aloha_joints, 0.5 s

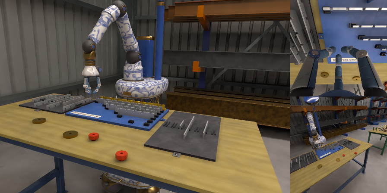R joints 6 25 -6 116 5 39 -75, 460 -74 958, 0 1 -100, 50 86 1, 16, tips 0 -16 146, 14 8 146, -14 8 146. Torso joints 589. Base. Camera 1382 629 1207, -90 -36 -23, -38 93 3
[0.098, 0.440, -0.108, 2.024, 0.087, 0.684, -1.306, 0.11, 0.000, -0.016, 0.146, 0.014, 0.008, 0.146, -0.014, 0.008, 0.146, 0.589, 0.000, 0.000, 0.000]

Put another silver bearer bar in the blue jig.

[0.433, 0.525, -0.056, 1.928, 0.044, 0.692, -2.027, 0.11, 0.000, -0.016, 0.146, 0.014, 0.008, 0.146, -0.014, 0.008, 0.146, 0.589, 0.000, 0.000, 0.000]
